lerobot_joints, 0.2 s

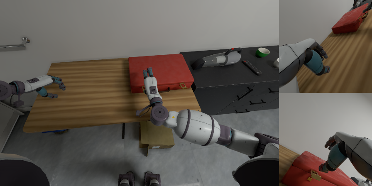R joints 33 41 -70 122 -57 -65 91, 580 -42 172, 82 9 -56, 56 6 83, 80, tips 21 8 154, 30 108 155, 6 109 155. L joints -53 83 36 114 93 -20 -22, 506 480 153, 17 -10 -98, -86 47 -20, 35, tips 21 -30 153, 30 -85 155, 6 -86 154. Torso joints 560. Base. Head 0 56. Camera 111 0 728, 56 0 -83, 0 -100 0
{"right_j1.pos": 32.5, "right_j2.pos": 41.5, "right_j3.pos": -69.7, "right_j4.pos": 122.3, "right_j5.pos": -57.4, "right_j6.pos": -65.0, "right_j7.pos": 91.4, "right_grip.pos": 68, "right_thumb_x.pos": 20.8, "right_thumb_y.pos": 7.7, "right_thumb_z.pos": 153.5, "right_index_x.pos": 30.1, "right_index_y.pos": 108.3, "right_index_z.pos": 154.6, "right_middle_x.pos": 5.6, "right_middle_y.pos": 108.5, "right_middle_z.pos": 154.5, "left_j1.pos": -53.3, "left_j2.pos": 82.7, "left_j3.pos": 35.6, "left_j4.pos": 113.7, "left_j5.pos": 93.1, "left_j6.pos": -19.7, "left_j7.pos": -21.7, "left_grip.pos": 29, "left_thumb_x.pos": 21.1, "left_thumb_y.pos": -30.4, "left_thumb_z.pos": 153.1, "left_index_x.pos": 29.9, "left_index_y.pos": -85.4, "left_index_z.pos": 154.7, "left_middle_x.pos": 5.7, "left_middle_y.pos": -85.9, "left_middle_z.pos": 154.5, "t1.pos": 559.5, "forward.pos": 0.0, "left.pos": 0.0, "turn_left.pos": 0.0, "pan.pos": 0.1, "tilt.pos": 56.1}

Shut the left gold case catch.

{"right_j1.pos": 32.4, "right_j2.pos": 40.8, "right_j3.pos": -69.8, "right_j4.pos": 122.0, "right_j5.pos": -57.7, "right_j6.pos": -65.1, "right_j7.pos": 91.1, "right_grip.pos": 67, "right_thumb_x.pos": 20.9, "right_thumb_y.pos": 7.7, "right_thumb_z.pos": 153.6, "right_index_x.pos": 30.0, "right_index_y.pos": 108.0, "right_index_z.pos": 154.6, "right_middle_x.pos": 5.6, "right_middle_y.pos": 108.8, "right_middle_z.pos": 154.6, "left_j1.pos": -53.3, "left_j2.pos": 82.7, "left_j3.pos": 35.6, "left_j4.pos": 113.8, "left_j5.pos": 93.0, "left_j6.pos": -19.7, "left_j7.pos": -21.6, "left_grip.pos": 30, "left_thumb_x.pos": 21.2, "left_thumb_y.pos": -30.4, "left_thumb_z.pos": 153.1, "left_index_x.pos": 30.6, "left_index_y.pos": -85.3, "left_index_z.pos": 154.8, "left_middle_x.pos": 5.7, "left_middle_y.pos": -86.0, "left_middle_z.pos": 154.4, "t1.pos": 559.5, "forward.pos": -0.1, "left.pos": 0.1, "turn_left.pos": 0.0, "pan.pos": 0.1, "tilt.pos": 56.1}
